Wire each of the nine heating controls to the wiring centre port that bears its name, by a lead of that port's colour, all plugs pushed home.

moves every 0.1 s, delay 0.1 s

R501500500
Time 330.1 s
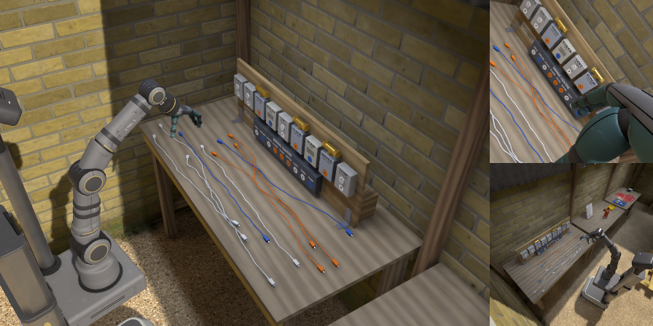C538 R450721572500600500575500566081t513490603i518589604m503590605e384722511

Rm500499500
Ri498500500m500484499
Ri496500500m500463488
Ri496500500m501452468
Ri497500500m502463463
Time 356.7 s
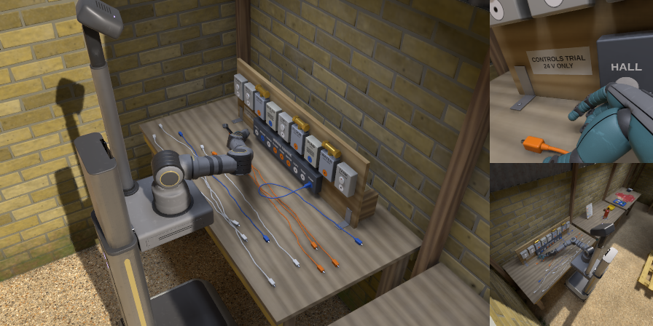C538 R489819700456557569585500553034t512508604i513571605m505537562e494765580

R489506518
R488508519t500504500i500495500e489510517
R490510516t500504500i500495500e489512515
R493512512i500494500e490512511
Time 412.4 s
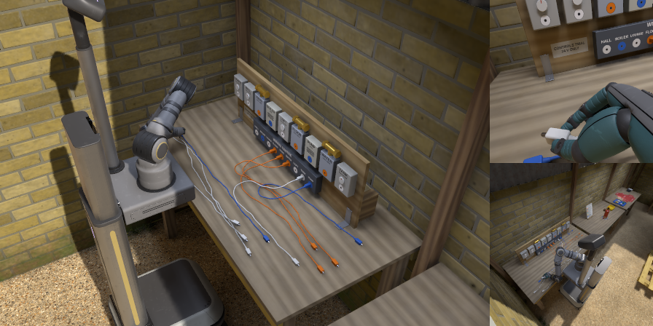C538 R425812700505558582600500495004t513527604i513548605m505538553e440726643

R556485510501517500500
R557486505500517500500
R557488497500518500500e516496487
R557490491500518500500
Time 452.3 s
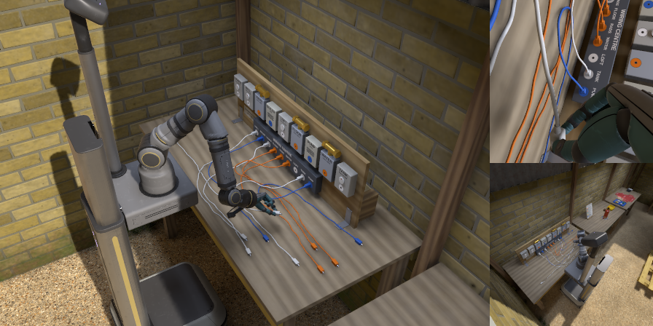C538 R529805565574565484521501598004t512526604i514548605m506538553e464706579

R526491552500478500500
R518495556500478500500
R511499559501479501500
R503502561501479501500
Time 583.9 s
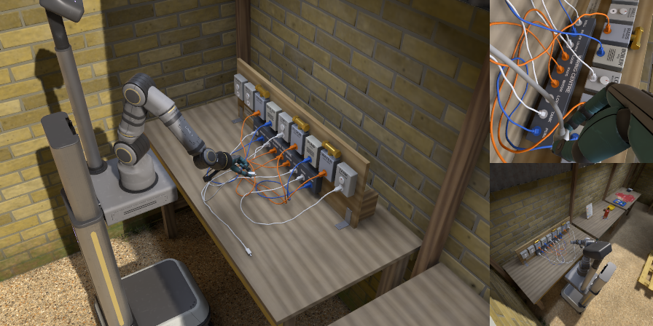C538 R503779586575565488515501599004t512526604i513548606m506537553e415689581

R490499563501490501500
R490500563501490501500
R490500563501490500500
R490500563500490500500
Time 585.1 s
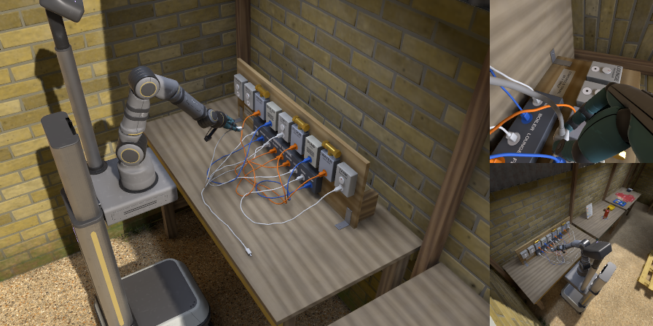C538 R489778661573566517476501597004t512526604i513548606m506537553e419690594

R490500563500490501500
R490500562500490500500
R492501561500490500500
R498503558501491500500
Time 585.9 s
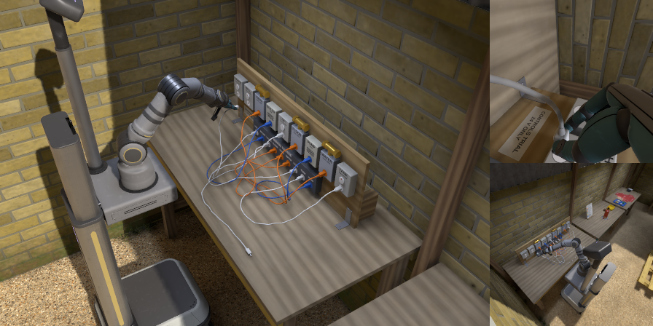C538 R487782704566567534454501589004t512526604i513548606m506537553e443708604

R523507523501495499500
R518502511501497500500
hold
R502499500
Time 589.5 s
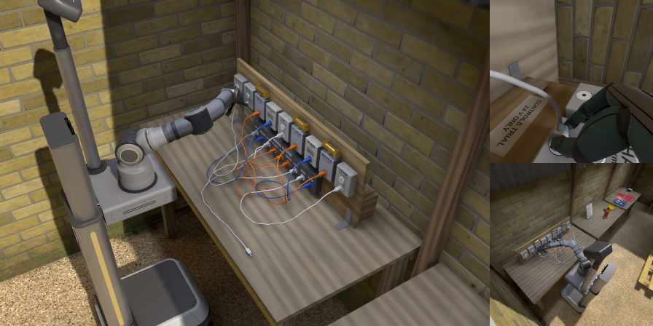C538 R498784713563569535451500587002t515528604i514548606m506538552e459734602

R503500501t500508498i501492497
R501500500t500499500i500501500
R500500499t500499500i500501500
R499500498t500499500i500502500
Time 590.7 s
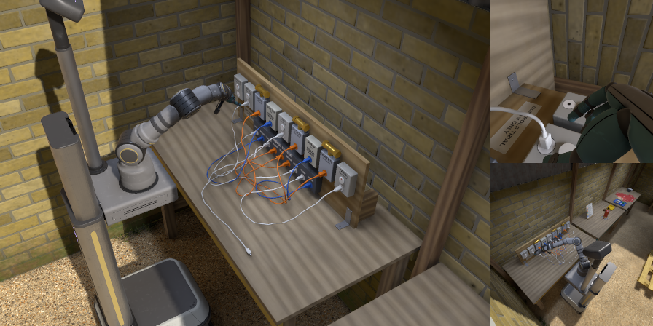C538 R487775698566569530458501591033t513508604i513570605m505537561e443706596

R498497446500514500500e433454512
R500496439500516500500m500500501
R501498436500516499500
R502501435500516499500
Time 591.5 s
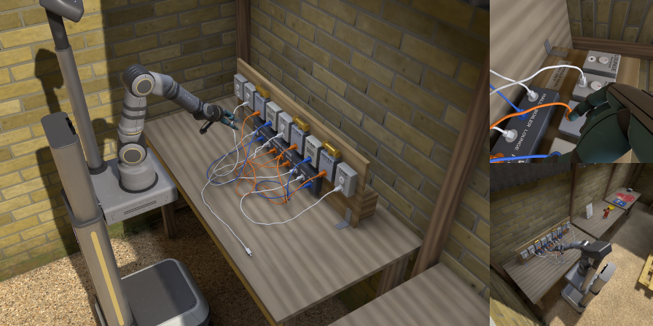C538 R490776652574567502497500600033t513508604i513571605m505536562e411688594

R518513441499517499500
R521514442499517499500
R523517443499517500500
R524518443499517500500
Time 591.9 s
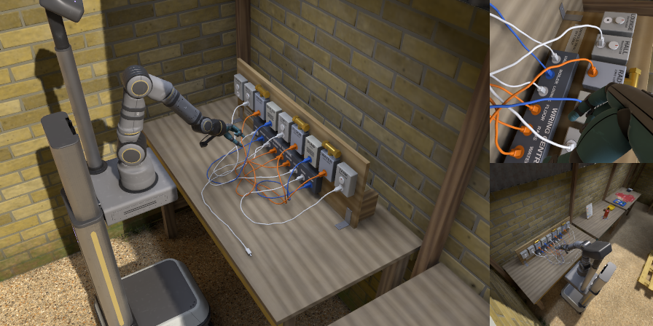C538 R497782630573567486519501598033t513508604i513571605m505536562e413688592

R522518443499517499500
R518517442499517499500
R513517441499517499500
R509516440500516500500
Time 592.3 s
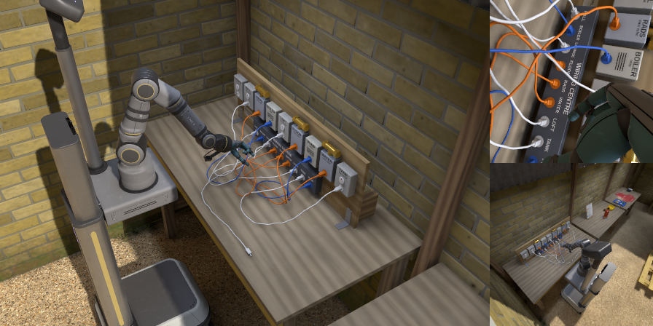C538 R504788608569566469540501592033t513508604i513571605m505536562e420690590

R505516439500516500500
R502516439500515499500
R498516439499515499500
R495515439499514499500
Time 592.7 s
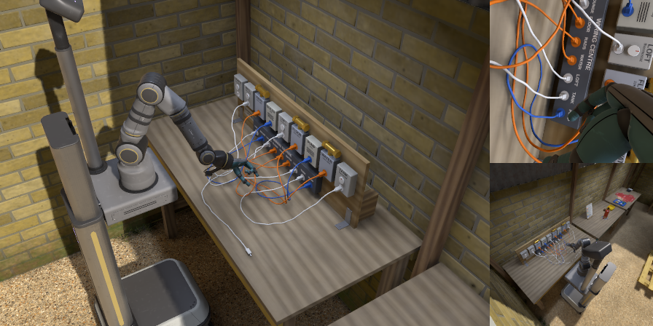C538 R505794585562566457557501582033t513508604i513571605m505536562e425693586

R493514438499514500500
R493514438500514500500
R493515439500514500500
R493516440500514499500e515513479
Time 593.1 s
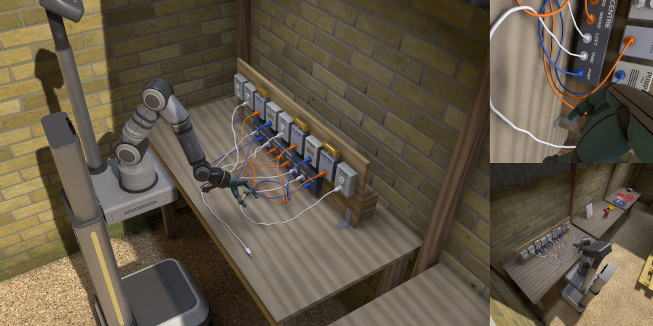C538 R503800561553565446571501571033t513508604i513571605m505536562e431696581

R494519443499514499500e517516478
R496523446499514500500e521519479
R498527451499514500500
R500530458500513500500
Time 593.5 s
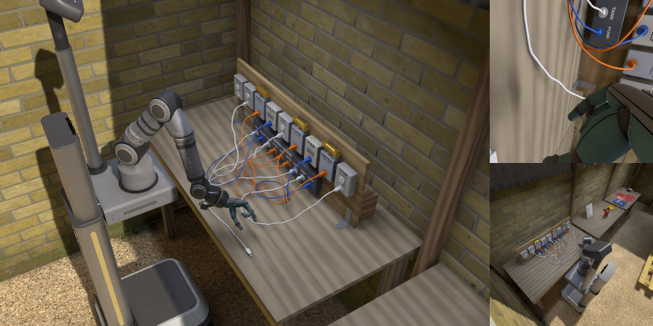C538 R501808540543565437582501557033t513508604i513571605m505536562e438703573

R501528468500511499500
R502522478500508499500
R501512489
hold
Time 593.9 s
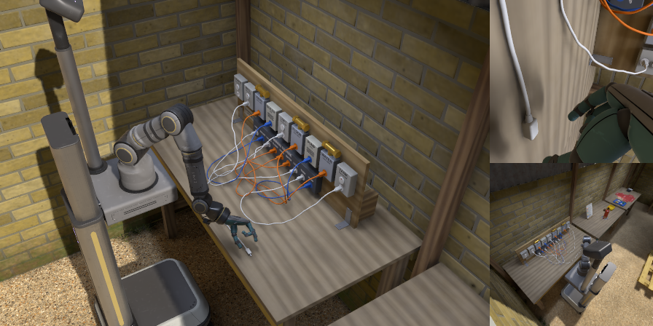C538 R501817530536564433588500547033t513508604i513571605m505536562e445711569

hold
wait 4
R501499501
hold
R501500501
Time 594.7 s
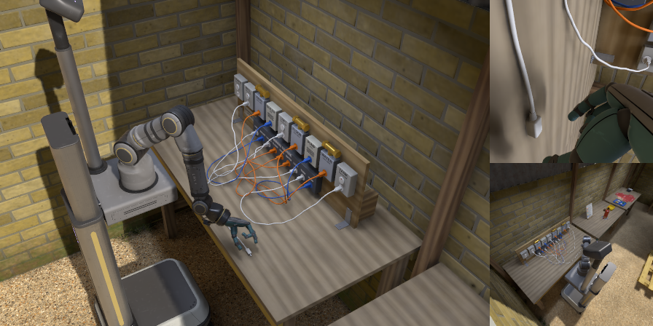C538 R501817530536564433588500547033t513508604i513571605m505536562e445711569

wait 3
R500502501t500505500i500496500
R500504502i500495500
R500507502t500505500
R500510502t500504500i500495500
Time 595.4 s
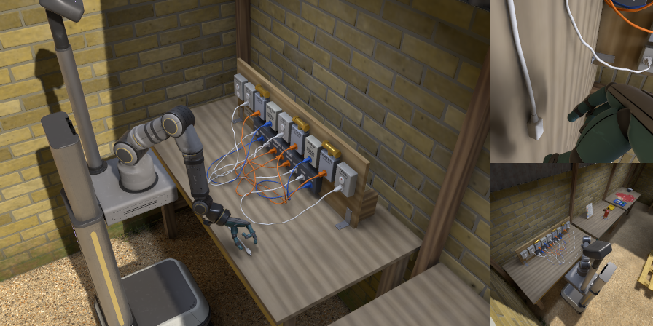C538 R501818531536564433588500547027t513512605i513567605m505536562e446712569

R500514501t500504500i500495500
R500517501t500504500i500495500
R500516501t500504500i500495500
R500513501t500504500i500495500
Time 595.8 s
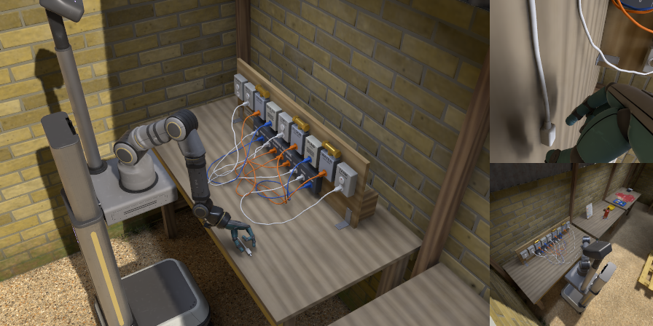C538 R501824531537564433588500547021t513516605i513562605m505536562e449717568

R501507500t500504500i500495500
Rt500504500i500494500
Rt500504500i500494500
Rt500505500i500494500
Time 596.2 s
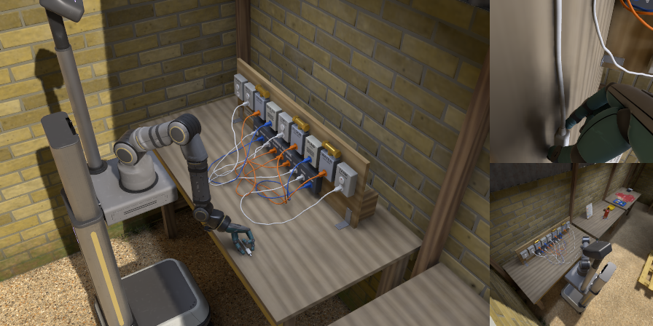C538 R501826531536564433588500547013t513520605i513555606m505536562e450719567

Rt500505500i501494500
R500499500t500505500i501494500
R500497500t500505500i501494500
R500493500t500501500i500497500
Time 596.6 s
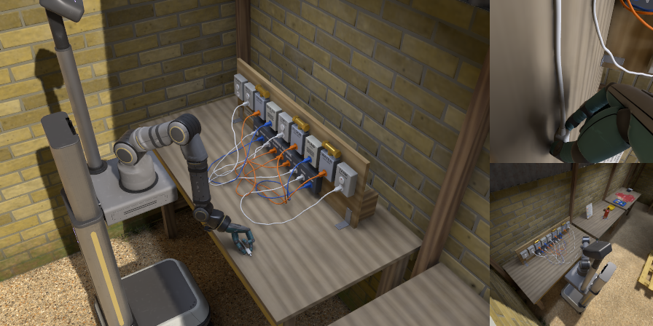C538 R501826531536564433588500547006t513525605i514550606m505536562e450719567

R500487501t500505499i500494498m500500499
R500481501t500509497i501491496m500500497
R500477500t501512496i502489495
R500477500i502490496m500500497
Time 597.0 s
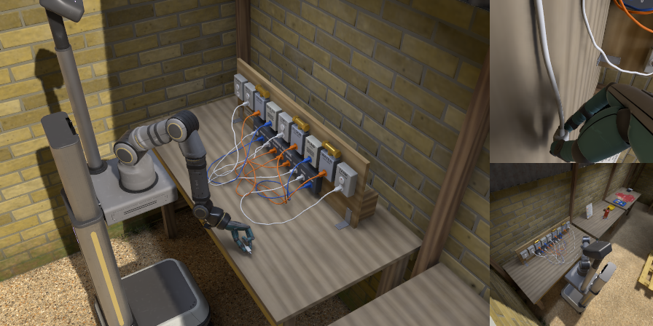C538 R501821531536564433588500547004t513525605i513548605m505537561e447713569

R501484500t501513496i502488496m500500497
hold
Rm500500497
hold
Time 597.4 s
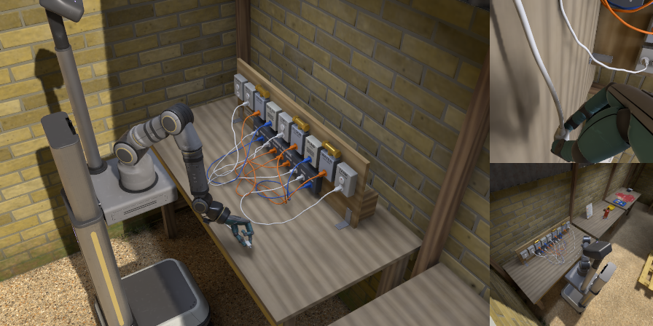C538 R501816531537564433588500547004t513526604i513548606m506537558e444710570

hold
R502489507500498501500m500500498
R505478515500495501500
R508464525500491500500
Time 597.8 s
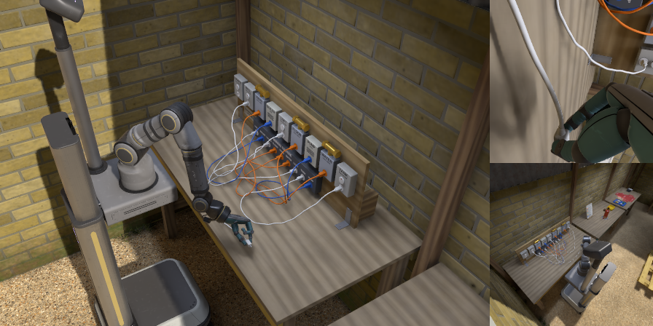C538 R502812533538565434587500550004t513526604i513548606m506537555e442707571

R510456530500489500500m500501498
R512450534500487501500
R512450537500487501500
R511453541500486501500
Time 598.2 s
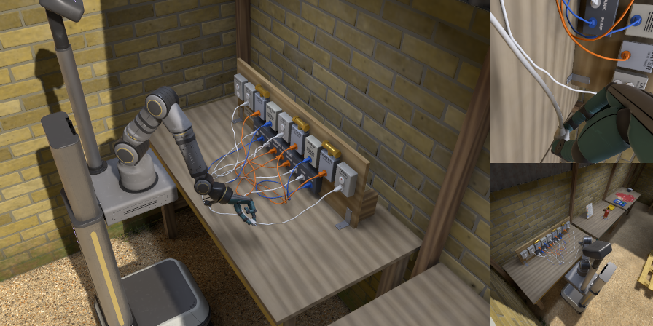C538 R506795546547565440578501562004t513526604i513548606m506538553e429696577

R509458547500486500500
R506466552500486501500
R503474557501486501500
R500483560501486501500
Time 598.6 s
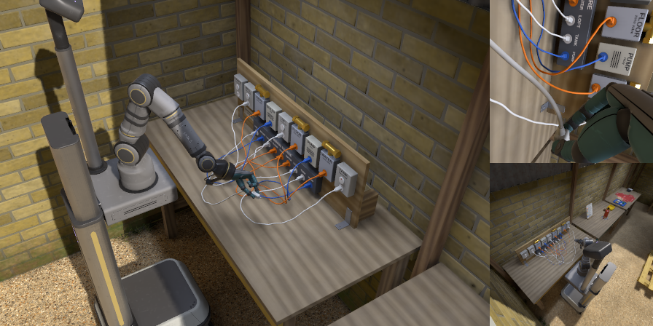C538 R508781565557565450566501575004t512526604i513548606m506538553e417689583

R499490562501486500500
R497496563500487500500
R496499564500488500500
R495500564500488501500
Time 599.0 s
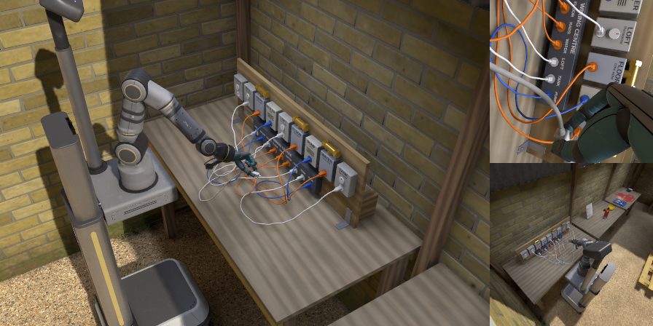C538 R507779589564565460552502585004t512526604i513548606m506538553e412688587

R494500564501487501500
R492500563501487501500
R491500562501487501500
R489500562500487501500
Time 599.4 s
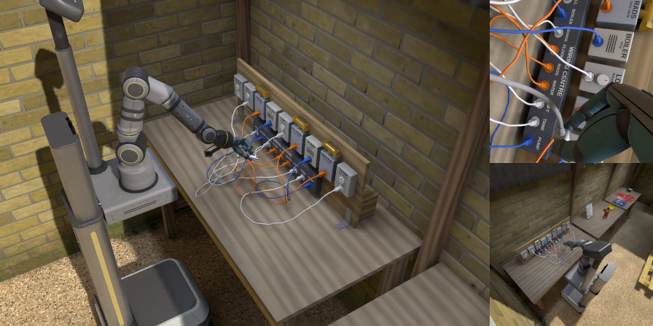C538 R504778613569566471537501593004t512526604i513548606m506538553e411688590

R488500562500487500500
R486500562500487500500
R484501561501487501500t502512497
R482501561501486501500
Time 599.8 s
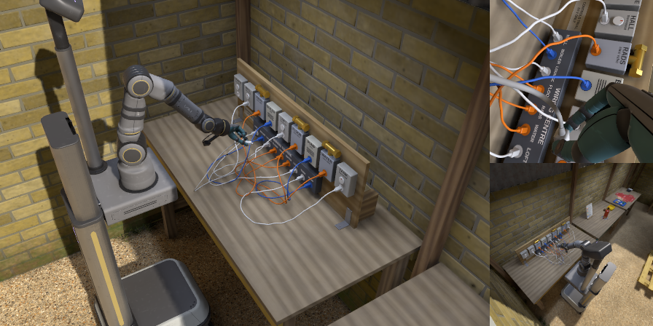C538 R498779637572567483522502598004t512526604i513548606m506538553e412688593

R481500561501486501500
R481499561500486500500
R480500560500487501500
R480500560500487501500
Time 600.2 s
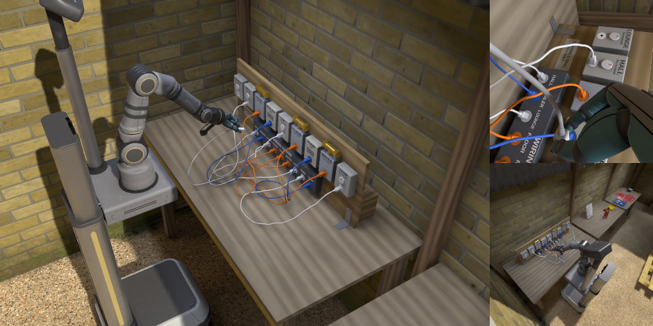C538 R492779657574567494506502600004t513526605i513548606m506538553e414689597

R480500560501487501500
R480500560501486500500
R480500560501486500500
R480500560501486501500
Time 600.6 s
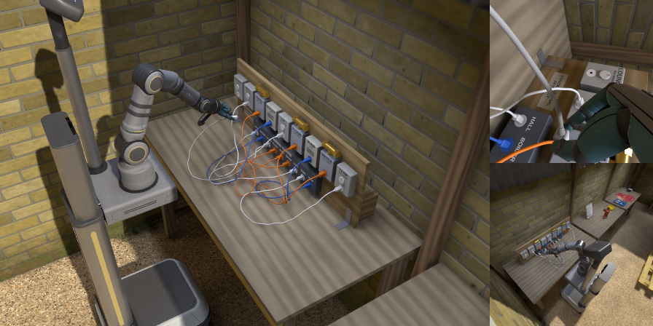C538 R483779683573568509487501599004t513526605i513548606m506538553e419693606

R480500559500487501500e515514520
R481499559500487501500e516516521
R483500559501486500500e516519523
R490502557501486500500e521523524
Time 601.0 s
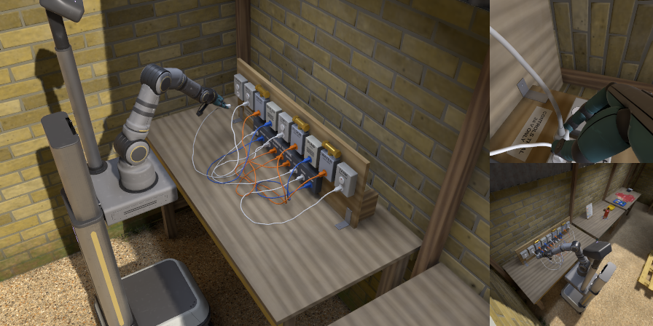C538 R475779706570569521470501595004t513526605i513548606m506538553e424698614

R499505553501487500500
R509508547501488501500
R517510540501489501500
R522510531501491501500
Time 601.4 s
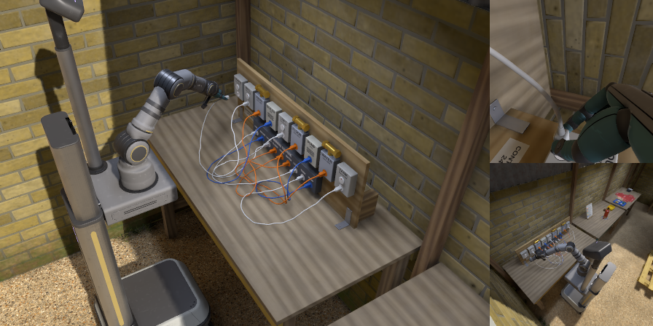C538 R475781723566569531457501590004t513526605i513548606m506538553e432707621

R521509523501493500500
R515505512
R507502504
hold
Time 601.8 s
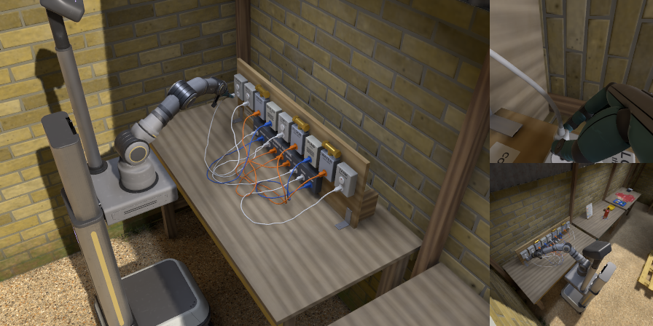C538 R481784731563569536450500586004t513526605i513548606m506538553e442721624

hold
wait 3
R500499498
hold
hold
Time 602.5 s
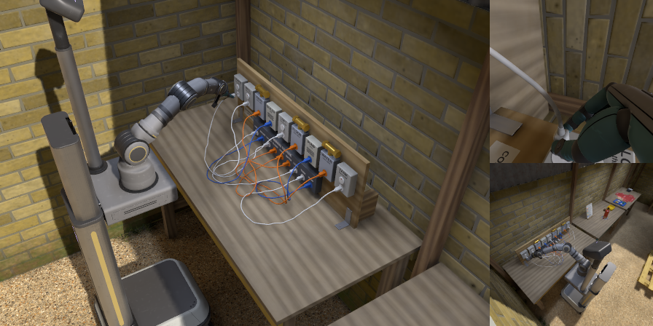C538 R481784731563569536450500586004t513526605i513548606m506538553e442721624

hold
R502499501499500503500
R504499502498500504500
R505499502498500504500
R504499502
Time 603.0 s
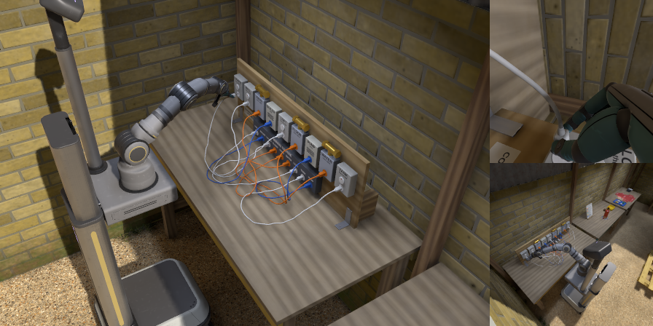C538 R482784732561571536450500586004t513526605i513548606m506538553e443722624

R504499502
R504499502
R505499501
R505499501
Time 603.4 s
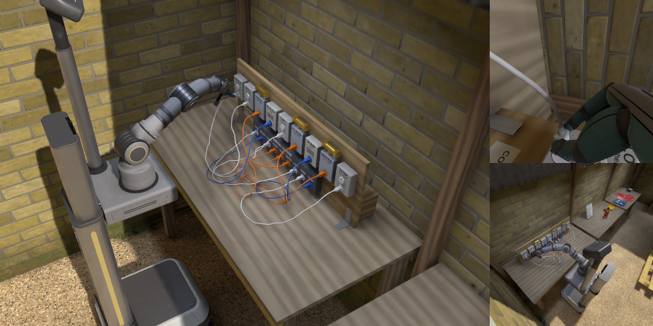C538 R483784733560572535450500586004t513526605i513547606m506538553e443724625

hold
hold
R504500500
hold
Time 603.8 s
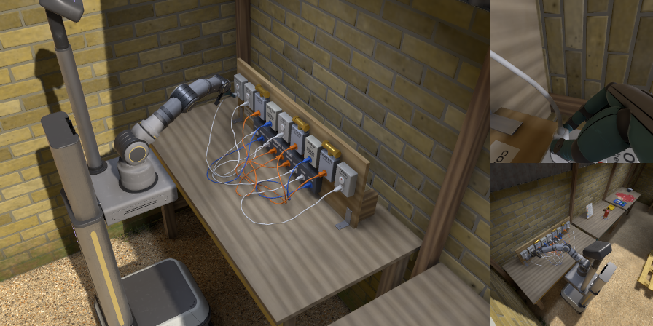C538 R483784733560572535449500586004t514526605i513547606m506538553e443725626

hold
hold
R506499499t500516495i503486494
R510499499t501524490i504477489
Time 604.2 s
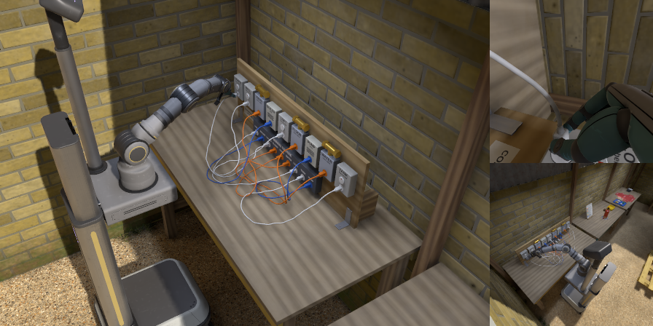C538 R483784733559572535449500586004t514526605i513547606m506538553e443725626

R513499499t502530486i505472484
R516500500
R517500502
R518500502
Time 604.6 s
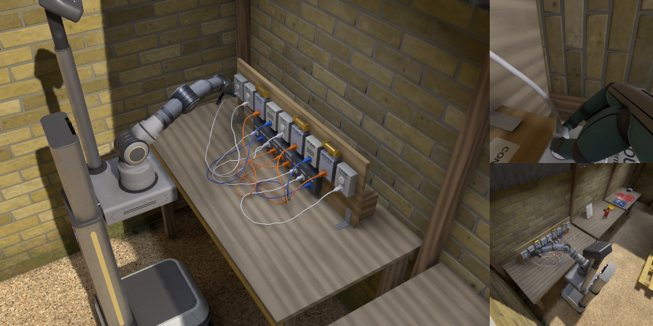C538 R485784733559573535449500586003t515527604i515547606m506538553e444727626

R517500502
hold
hold
hold
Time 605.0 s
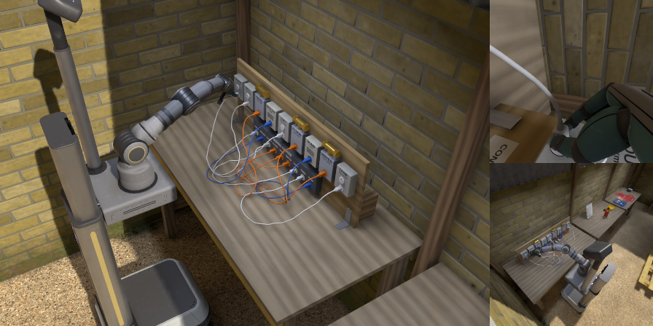C538 R486784734559573535449500586002t516529604i514548606m506538553e445728626

R508500500t500514495i502484494
R503500500t499500500i500499500
R501500500t500499500i500501500
R500501499t499498500i498501500
R499500498t500498500i499502500
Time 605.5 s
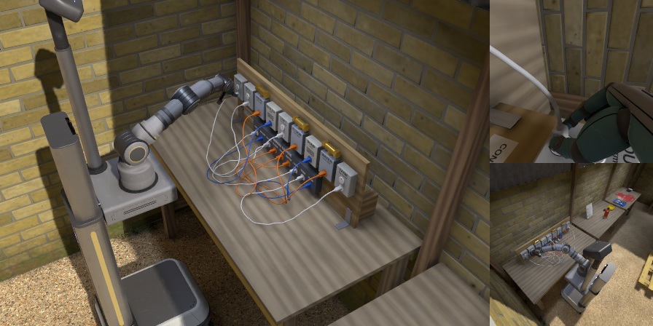C538 R486784734559572535449500586005t516527604i515550606m506538553e444727626

R497499496t500498500
R491492493t498492500i499510499m500499503
R485485490t498487500i499514498m500499506
R478477487t498483500i499517499m500498506
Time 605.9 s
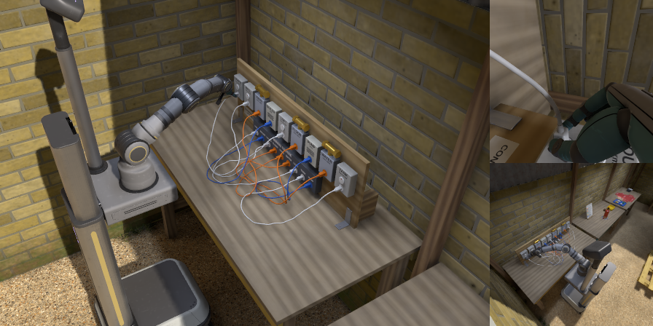C538 R485783733560572535450500586009t516524604i514553606m506538554e444724625

R474472485t498488500i499513500m500500505
R471467483m500500504
R469463481
R468461481
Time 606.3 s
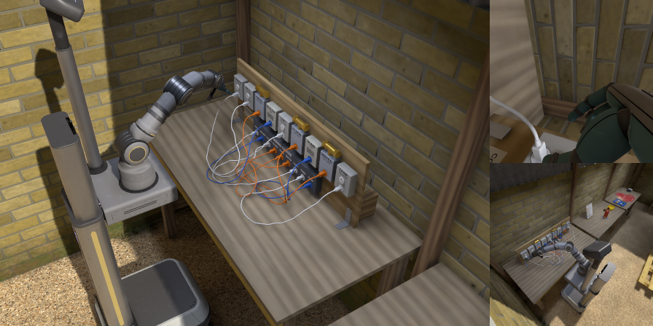C538 R474772727560572535450500586033t513508604i513571606m506536561e436708617

R469461481
R474467484
R480475488
R490486494
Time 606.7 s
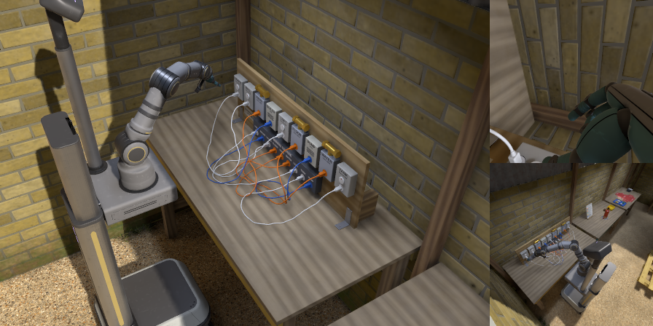C538 R464759721560572535450500586034t513508604i513571606m506536562e429699611

hold
R500499499
hold
hold
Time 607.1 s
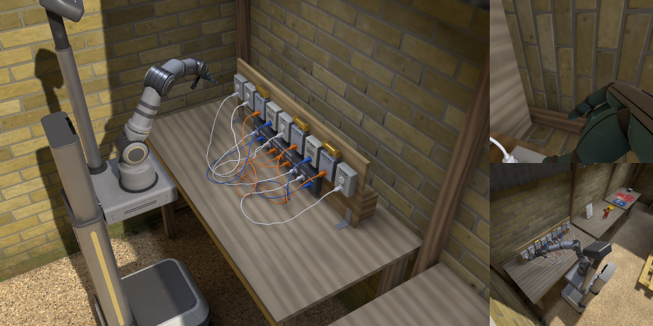C538 R461756719560572535450500586034t513507604i513571606m506536562e426697609

hold
hold
hold
hold
